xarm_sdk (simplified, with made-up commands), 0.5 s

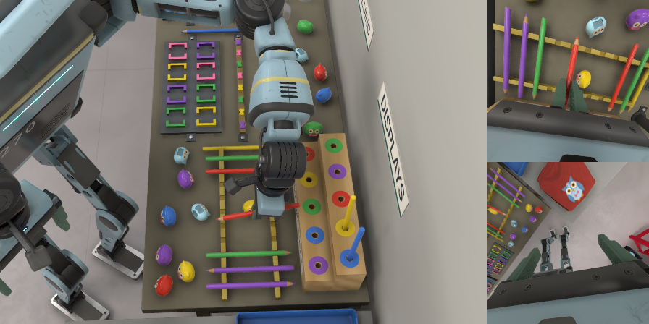R 370 -224 397, 0 0 -100, 0 -100 0, 110. L 521 157 79, -17 -12 -98, -59 81 0, 10. Camera 810 -339 1206, -29 44 -85, 83 56 0
right.set_servo_cartesian([370.1, -223.6, 397.2, -179.9, 0.0, 0.0])
right.set_gripper_position(850)
left.set_servo_cartesian([520.7, 156.6, 78.8, 179.9, -11.7, -144.2])
left.set_gripper_position(73)

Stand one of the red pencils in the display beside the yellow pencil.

right.set_servo_cartesian([370.2, -223.5, 397.1, -179.9, 0.0, -0.1])
left.set_servo_cartesian([555.7, 187.2, 123.4, 179.9, 10.0, -144.2])
left.set_gripper_position(59)
